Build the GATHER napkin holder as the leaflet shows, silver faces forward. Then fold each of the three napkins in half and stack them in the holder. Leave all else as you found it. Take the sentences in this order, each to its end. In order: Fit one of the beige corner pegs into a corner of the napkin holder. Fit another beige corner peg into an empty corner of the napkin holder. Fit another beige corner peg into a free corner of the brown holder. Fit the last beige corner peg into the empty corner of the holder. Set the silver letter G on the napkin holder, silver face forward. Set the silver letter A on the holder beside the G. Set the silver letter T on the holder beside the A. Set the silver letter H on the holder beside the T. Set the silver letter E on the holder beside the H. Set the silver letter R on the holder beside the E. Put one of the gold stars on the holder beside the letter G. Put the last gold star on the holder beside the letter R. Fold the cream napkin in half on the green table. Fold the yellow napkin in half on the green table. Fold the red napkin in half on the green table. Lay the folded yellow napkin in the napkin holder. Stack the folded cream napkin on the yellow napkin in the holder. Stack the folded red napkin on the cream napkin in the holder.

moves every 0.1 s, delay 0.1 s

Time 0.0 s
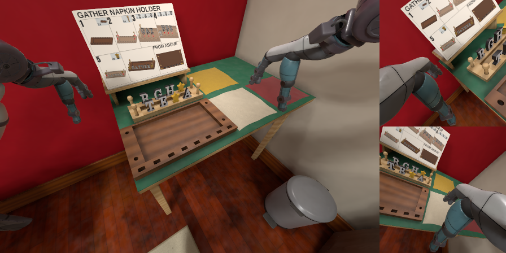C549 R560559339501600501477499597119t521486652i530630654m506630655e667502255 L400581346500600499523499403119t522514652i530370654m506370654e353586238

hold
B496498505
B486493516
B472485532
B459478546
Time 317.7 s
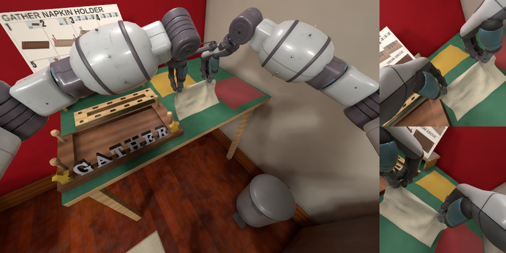C549 R524583401500600499439501579000t524552653i529570653m507563656e627558314 L488582377500600500539500408000t523446653i531428655m506435652e397550301

R504480497 L504483498
R504482498 L504485498
R503484498e502491501 L503487498
R503485499e502491501 L502489498e500488501
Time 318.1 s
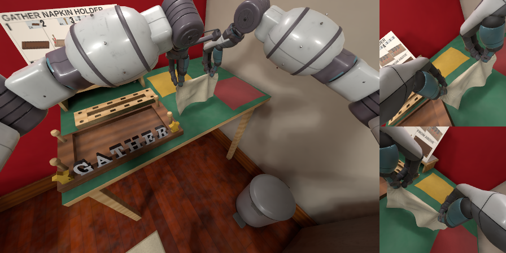C548 R526573400500600499439501579000t524552653i529570653m508563656e628555315 L490574376500600500539500408000t523446653i531428655m506435652e398546303

R502487498 L502489498e499483501
R502489498 L502489499e498482500
R501491499 L501493499e498485500
R501494500 Le499490500
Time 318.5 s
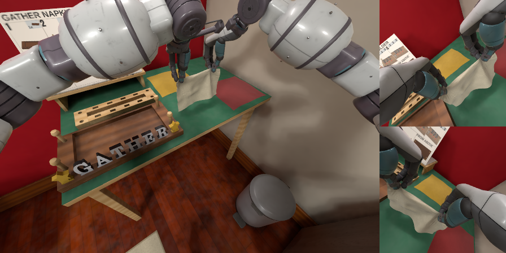C548 R527568399500600499439501579000t524552653i529570653m508563655e629552315 L491569375500600500539500408000t523446653i531428655m506435652e399540303

L500499500
hold
hold
hold
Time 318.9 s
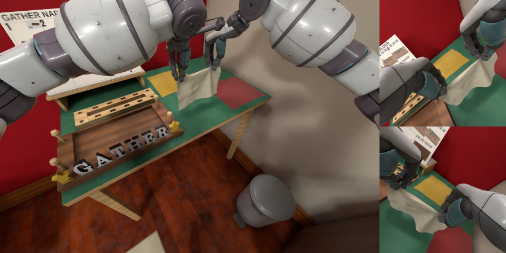C549 R527566399500600499439501579000t524552653i529570653m508563655e629551315 L491568375500600499539499408000t523446653i531428655m506435652e398538303

hold
hold
hold
hold
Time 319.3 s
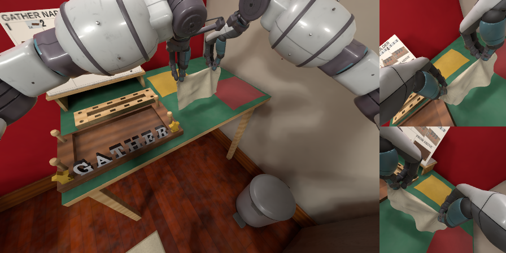C549 R527566399500600499439501579000t524552653i529570653m508563655e629551315 L491568375500600499539499408000t523446653i531428655m506435652e398538303

hold
hold
hold
hold
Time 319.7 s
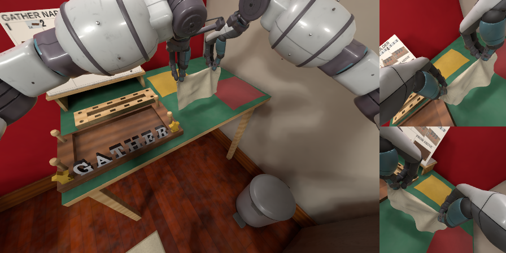C549 R527566399500600499439501579000t524552653i529570653m508563655e628551315 L491568375500600499539499408000t523446653i531428655m506435652e398538303

hold
hold
hold
hold
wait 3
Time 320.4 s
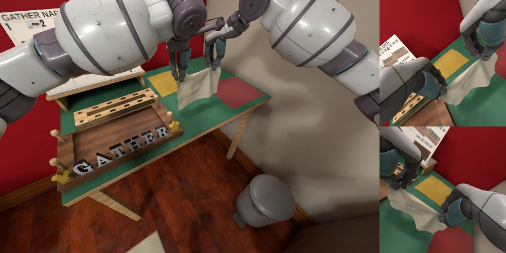C549 R527566399500600499439501579000t524552653i529570653m508563655e628551315 L491568375500600499539499408000t523446653i531428655m506435652e398538303

hold
hold
hold
hold
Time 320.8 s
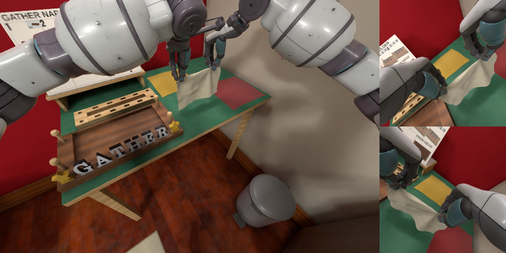C549 R527566399500600499439501579000t524552653i529570653m508563655e628551315 L491568375500600499539499408000t523446653i531428655m506435652e398538303

hold
hold
hold
hold
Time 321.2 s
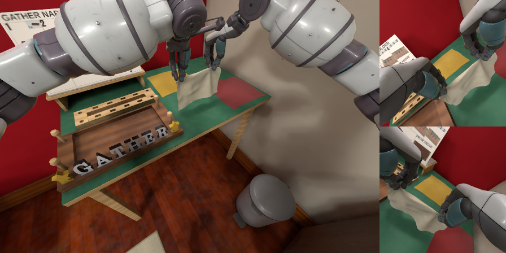C549 R527566399500600499439501579000t524552653i529570653m508563655e628551315 L491568375500600499539499408000t523446653i531428655m506435652e398538303

hold
hold
hold
R499501502 L499500501
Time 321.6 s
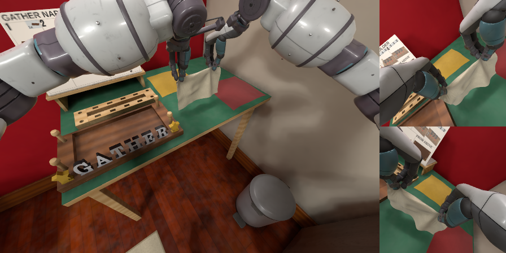C549 R527566399500600499439501579000t524552653i529570653m508563655e628551315 L491568375500600499539499408000t523446653i531428655m506435652e398538303

R498502503 L498501503
R497503504 L497502504
R497503505 L497503505
R497503505 L497503505
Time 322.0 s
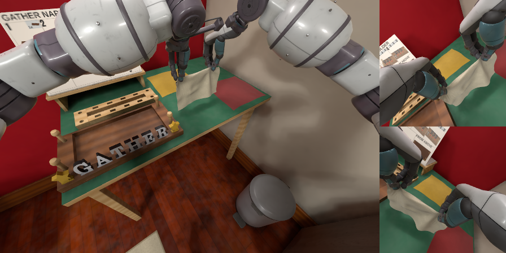C549 R526567400500600499439501579000t524552653i529570653m508563655e628551316 L490568376500600499539499408000t523446653i531428655m506435652e398538303

R497503505 L497504506
R496504506 L496505506
R496506506 L496506506
R497508505 L497508504
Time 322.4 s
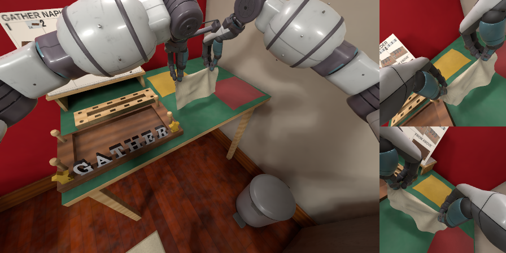C548 R525568402501600499439501579000t524552653i529570653m508563655e626552317 L488570379500600499539499408000t523446653i531428655m506435652e398539303

R498509503 L498509503
R500510500 L500510500
R502510497 L502510497
R504509494 L504509494e499503499
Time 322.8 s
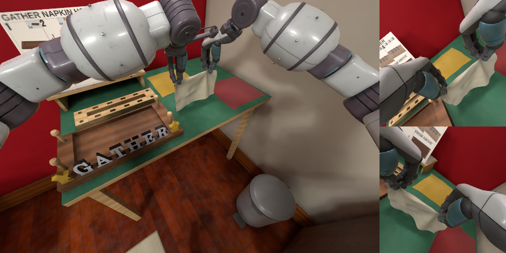C549 R524572403501600499439501579000t524552653i529570653m508563655e625554317 L488574379500600499539499408000t523446653i531428655m506435652e397541302

R505508492 L505508492e498501499
R506507491 L506506491
R507506490 L506507490
R507505490 L506506490
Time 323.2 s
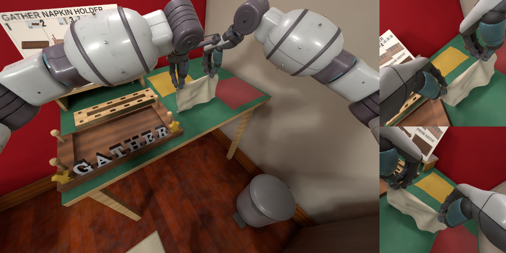C548 R527576400501600499439501579000t524552653i529570653m508563655e628555314 L490577376500600500539500408000t523446653i531428655m506435652e397542302

R506506490 L507507490
R506507490 L506507490
R506507491 L506508491
R506509492 L505509492
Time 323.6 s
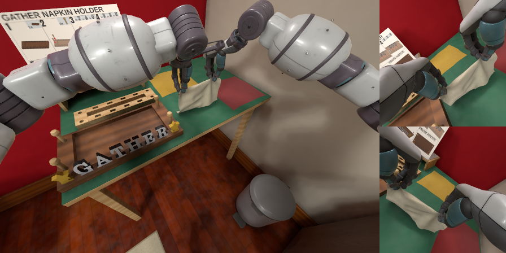C549 R529578396501600499439501579000t524552653i529570653m508563655e632556311 L493580372500600500539500408000t523446653i531428655m506435652e398544302

R505510494 L504509494
R501511498e504501496 L501509499
R497508504e499500501 L498508504
R495505508 L495506508
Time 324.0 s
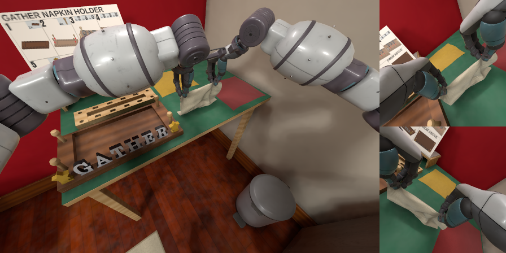C548 R530582394501600499439501579000t524552653i529570653m508563655e635557308 L494584370500600500539500408000t523446653i531428655m506435652e398547302

R493503509 L494504509
R493501509 L494501510
R494501509 L494501509
R495501509 L494500508e497497499
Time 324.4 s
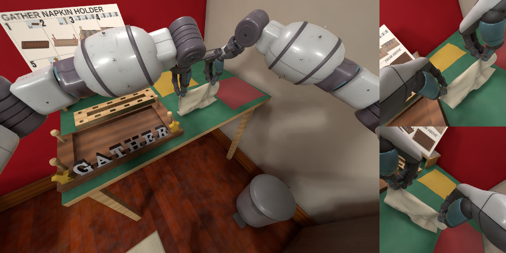C549 R528583398501600499439501579000t524552653i529570653m508563655e632557311 L491585374500600499539499408000t523446653i531428655m506435652e398548302

R495501508 L495501508e497497499
R496501507 L495500508
R495501506 L496501507
R496501506 L496500506
